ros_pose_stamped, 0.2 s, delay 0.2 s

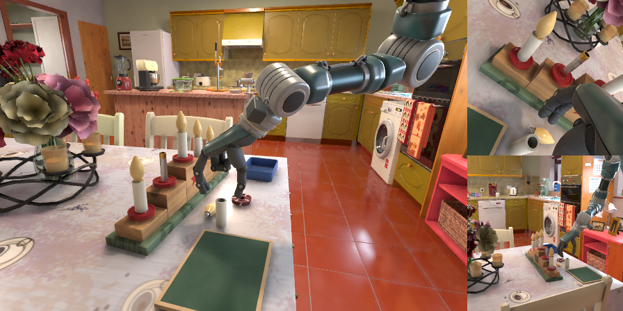R 392 -160 86, 0 1 -100, 98 -20 0, 56, tips 14 11 124, 24 82 125, 6 82 126, -10 40 66, -21 40 59. Base. Camera 314 284 297, 12 -95 -30, -99 -13 2
pose: {position: {x: 0.3919, y: -0.1597, z: 0.0855}, orientation: {x: -0.774, y: -0.633, z: -0.003, w: 0.002}}
gripper: {position: 0.0559}
thumb: {thumb_x: 0.0144, thumb_y: 0.0110, thumb_z: 0.1243}
index: {index_x: 0.0243, index_y: 0.0817, index_z: 0.1253}
middle: {middle_x: 0.0059, middle_y: 0.0822, middle_z: 0.1256}
ring: {ring_x: -0.0099, ring_y: 0.0404, ring_z: 0.0662}
little: {little_x: -0.0212, little_y: 0.0395, little_z: 0.0589}
base: {forward: 0.0000, left: 0.0000, turn_left: 0.000}

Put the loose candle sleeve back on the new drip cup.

pose: {position: {x: 0.3929, y: -0.1599, z: 0.0731}, orientation: {x: -0.774, y: -0.633, z: -0.003, w: 0.002}}
gripper: {position: 0.0454}
thumb: {thumb_x: 0.0154, thumb_y: 0.0160, thumb_z: 0.1243}
index: {index_x: 0.0233, index_y: 0.0767, index_z: 0.1253}
middle: {middle_x: 0.0059, middle_y: 0.0772, middle_z: 0.1256}
ring: {ring_x: -0.0099, ring_y: 0.0404, ring_z: 0.0658}
little: {little_x: -0.0218, little_y: 0.0396, little_z: 0.0585}
base: {forward: 0.0001, left: 0.0000, turn_left: 0.000}
